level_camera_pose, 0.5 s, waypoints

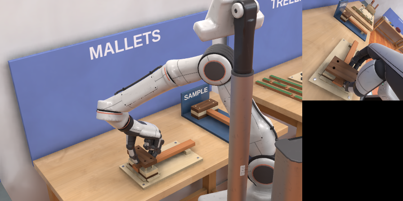R -77 880 1270, 1 100 -1, 82 0 57, 50, tips 21 29 176, 34 101 178, 9 101 178, -15 61 79, -31 59 72. Base. Camera 973, -3 45 89, 100 6 0
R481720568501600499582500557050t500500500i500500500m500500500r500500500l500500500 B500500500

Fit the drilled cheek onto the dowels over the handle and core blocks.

R481722567501600499582500557035t502524495i499489497m499490497l501499501
